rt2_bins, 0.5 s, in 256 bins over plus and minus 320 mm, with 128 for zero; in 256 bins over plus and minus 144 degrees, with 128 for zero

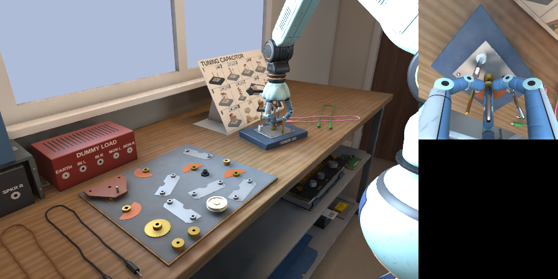R 463 -223 859, -1 0 -100, 6 -100 0, 14, tips 0 -15 132, 14 8 132, -12 7 131. Base. Camera -57 641 1234, 64 -65 -40, -72 -69 -3

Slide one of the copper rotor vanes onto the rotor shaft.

0 128 128 123 128 128 130 255 128 128 128 128 128 128 128 128 128 128 128 128
